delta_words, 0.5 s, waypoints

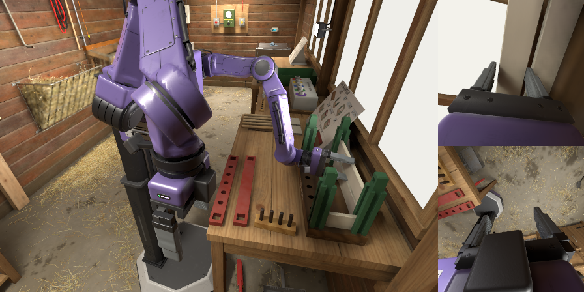R -56 311 254, 0 100 0, -34 0 -94, 94. L 440 501 639, 89 0 -45, 0 100 0, 61. Base. Camera 638, -1 53 85, 100 2 0

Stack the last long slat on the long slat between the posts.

R up 1 away 1 L left 44 up 18 away 22 tipaway 0 close 1 B500500500
